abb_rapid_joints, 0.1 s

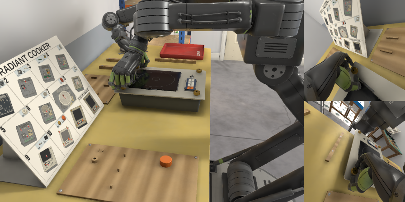R joints 83 9 -101 41 120 -104 -136, 505 -104 65, 0 0 -100, -98 20 0, 20, tips 17 22 107, 17 72 108, 7 44 74, -10 40 66, -21 39 59. L joints 91 16 -110 92 65 -98 138, 503 106 66, -1 1 -100, -52 -85 0, 20, tips 17 -22 106, 17 -71 108, 6 -44 74, -10 -40 66, -22 -39 60. Torso joints 352. Base. Camera 230 984 506, 16 -87 -47, -98 -18 0
T_ROB_R: MoveAbsJ [83.4,8.5,-100.5,40.7,119.9,-104.3,-135.9], vmax, fine, tool0;
T_ROB_R: g_MoveTo 20.3;
T_ROB_R: Set_thumb [16.6,22.3,106.6];
T_ROB_R: Set_index [16.7,71.5,107.8];
T_ROB_R: Set_middle [6.6,43.6,73.9];
T_ROB_R: Set_ring [-9.7,40.0,66.1];
T_ROB_R: Set_little [-21.2,39.3,59.5];
T_ROB_L: MoveAbsJ [91.0,15.6,-110.3,92.4,65.0,-97.7,137.9], vmax, fine, tool0;
T_ROB_L: g_MoveTo 20.4;
T_ROB_L: Set_thumb [16.9,-22.1,106.5];
T_ROB_L: Set_index [17.1,-71.4,107.5];
T_ROB_L: Set_middle [6.3,-43.5,73.8];
T_ROB_L: Set_ring [-9.9,-40.5,65.6];
T_ROB_L: Set_little [-21.6,-39.0,59.6];
Set_torso [352.1];
Set_base [0.0,0.0,0.0];

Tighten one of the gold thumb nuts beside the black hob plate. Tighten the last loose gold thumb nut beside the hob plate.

T_ROB_R: MoveAbsJ [83.5,8.6,-100.5,40.8,119.8,-104.3,-135.8], vmax, fine, tool0;
T_ROB_R: g_MoveTo 19.0;
T_ROB_R: Set_thumb [17.1,24.8,106.6];
T_ROB_R: Set_index [17.2,69.0,107.7];
T_ROB_R: Set_middle [6.6,43.5,73.6];
T_ROB_R: Set_ring [-9.8,39.5,65.8];
T_ROB_R: Set_little [-21.0,39.2,59.5];
T_ROB_L: MoveAbsJ [91.0,15.5,-110.3,92.2,64.9,-97.6,137.8], vmax, fine, tool0;
T_ROB_L: g_MoveTo 19.1;
T_ROB_L: Set_thumb [16.9,-24.6,106.4];
T_ROB_L: Set_index [17.1,-68.8,107.5];
T_ROB_L: Set_middle [6.3,-43.6,73.9];
T_ROB_L: Set_ring [-10.0,-40.5,65.3];
T_ROB_L: Set_little [-21.5,-39.1,59.5];
